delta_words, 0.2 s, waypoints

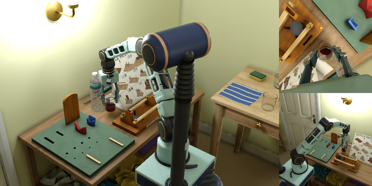R -161 1082 1641, 1 100 0, -93 1 -37, 60. Base. Camera 1964, 0 53 85, 100 0 0

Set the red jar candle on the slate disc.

R up 50 tipaway 0 close 10 B500500500
